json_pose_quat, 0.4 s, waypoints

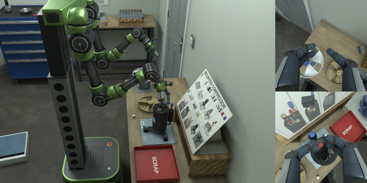R 550 -287 1056, 29 -42 -86, -57 -80 20, 26, tips 0 -22 145, 12 21 147, -12 21 146. L 543 192 1119, 47 24 -85, 46 -89 0, 29, tips 0 23 146, 12 -22 146, -12 -22 147. Base. Camera 284 -1480 2017, 6 81 -59, 100 -7 1
{"right": {"position": [0.550, -0.287, 1.056], "rotation": [0.167, 0.925, -0.271, 0.206], "gripper": 0.026, "thumb": [0.000, -0.022, 0.145], "index": [0.012, 0.021, 0.147], "middle": [-0.012, 0.021, 0.146]}, "left": {"position": [0.543, 0.192, 1.119], "rotation": [0.065, -0.934, -0.229, -0.268], "gripper": 0.029, "thumb": [0.000, 0.023, 0.146], "index": [0.012, -0.022, 0.146], "middle": [-0.012, -0.022, 0.147]}, "base": [0.000, 0.000, 0.000]}

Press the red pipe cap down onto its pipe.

{"right": {"position": [0.539, -0.302, 1.073], "rotation": [0.047, 0.940, -0.241, 0.238], "thumb": [0.000, -0.023, 0.145], "index": [0.012, 0.020, 0.147]}, "left": {"thumb": [0.000, 0.024, 0.146], "index": [0.012, -0.023, 0.146]}}
